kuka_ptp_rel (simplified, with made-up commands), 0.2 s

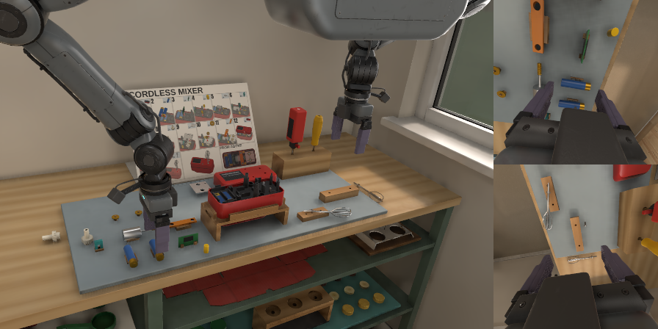R joints 64 59 -110 126 -61 -35 57, 254 -257 201, 0 0 -100, 100 5 0, 94. L joints 45 60 -117 108 -26 -38 33, 180 313 61, 0 1 -100, -100 -4 0, 82. Torso joints 779. Base. Camera -599 491 642, 80 -41 -44, -42 -91 7

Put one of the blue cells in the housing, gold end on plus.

L: PTP_REL {A1 -0.53, A2 -0.73, A3 0.01, A4 -0.97, A5 0.56, A6 0.17, A7 -0.16}
